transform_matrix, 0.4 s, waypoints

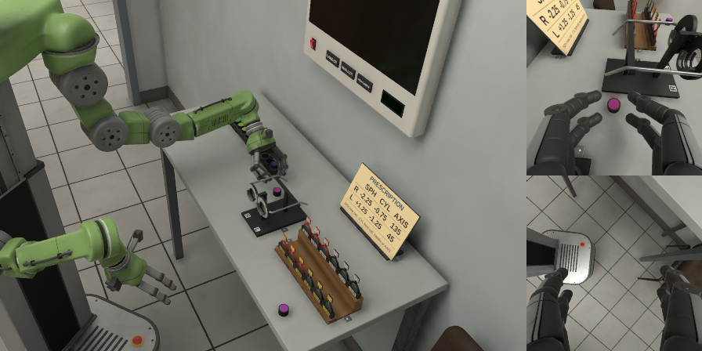R 383 -40 105, 4 31 -95, 99 12 9, 126, tips 18 -74 147, 18 74 147, -18 74 147, -18 -74 147. L 479 538 63, 63 -42 -65, -55 -84 0, 36, tips 18 26 147, 18 -26 147, -18 -26 146, -18 26 146. Base. Camera 945 -613 1100, -31 70 -64, 91 42 3
right matrix: -0.140 0.989 0.045 0.383 0.943 0.120 0.310 -0.040 0.301 0.086 -0.950 0.105; gripper: 0.126; thumb: 0.018 -0.074 0.147; index: 0.018 0.074 0.147; middle: -0.018 0.074 0.147; ring: -0.018 -0.074 0.147
left matrix: 0.549 -0.549 0.630 0.479 -0.357 -0.836 -0.417 0.538 0.756 0.004 -0.655 0.063; gripper: 0.036; thumb: 0.018 0.026 0.147; index: 0.018 -0.026 0.147; middle: -0.018 -0.026 0.146; ring: -0.018 0.026 0.146
base: 0.000 0.000 0.000

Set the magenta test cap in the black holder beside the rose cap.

right matrix: -0.140 0.989 0.045 0.384 0.943 0.119 0.311 -0.041 0.302 0.087 -0.949 0.105
left matrix: 0.559 -0.538 0.631 0.498 -0.354 -0.843 -0.406 0.525 0.750 0.004 -0.661 0.045; thumb: 0.018 0.025 0.147; index: 0.018 -0.025 0.147; middle: -0.018 -0.025 0.147
base: 0.001 0.000 0.000
